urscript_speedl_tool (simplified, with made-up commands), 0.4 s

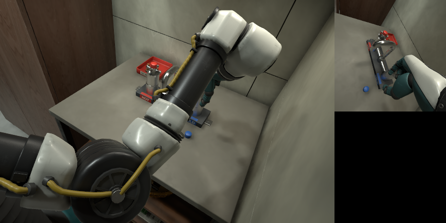R 131 354 428, 1 100 0, -25 0 97, 18, tips 15 24 124, 15 70 125, 7 44 74, -10 40 66, -21 39 59. Base. Camera 500, 8 70 71, 99 -11 0

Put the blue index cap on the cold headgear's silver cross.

speedl(in_tool([0.031, -0.048, 0.196, 0.01, 0.00, 0.03]), a=5)
rq_move(205)
set_thumb([0.000, 0.000, 0.000])
set_index([0.000, 0.000, 0.000])
set_middle([0.000, 0.000, 0.000])
set_ring([0.000, 0.000, 0.000])
set_little([0.000, 0.000, 0.000])
set_base([0.000, 0.000, 0.000])
